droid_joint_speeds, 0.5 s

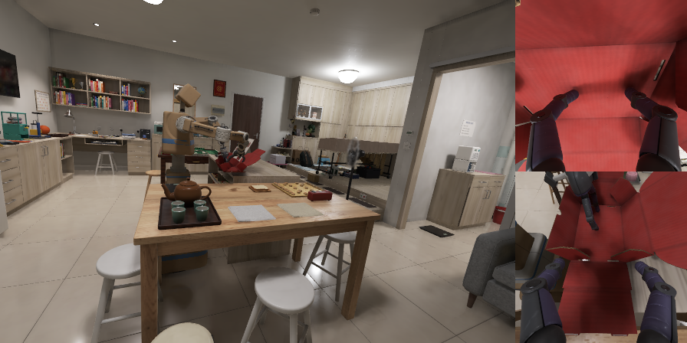R joints 81 48 -82 89 -55 27 139, 442 -162 109, 2 74 -67, 100 -3 0, 109, tips 0 -64 146, 0 61 147. L joints 104 -7 -122 88 -58 -4 94, 429 44 19, 28 -1 -96, 3 100 0, 71, tips 0 45 146, 0 -43 146. Torso joints 455. Base. Camera -91 -1855 386, 39 90 -19, 92 -38 9

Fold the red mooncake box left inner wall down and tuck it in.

[-0.40, -0.08, -0.02, -0.24, 0.35, 0.07, -0.31, 0.00, 0.000, -0.054, -0.026, 0.000, 0.064, -0.027, 0.00, 0.00, 0.00, 0.00, 0.00, 0.00, -0.01, 0.39, 0.000, 0.000, 0.000, 0.000, -0.002, 0.000, 0.000, 0.000, 0.000, 0.000]
